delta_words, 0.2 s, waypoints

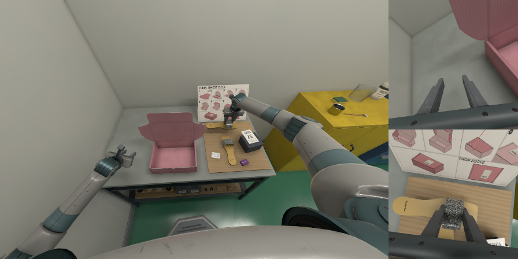R 258 718 672, -1 97 25, 100 0 7, 44. L -409 726 411, -10 72 69, 95 28 -14, 49. Base. Head -8 50. Camera 835, 0 77 64, 100 0 0

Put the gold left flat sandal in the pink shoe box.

R left 8 up 30 near 59 tipaway 0 close 10 L right 0 B500500500
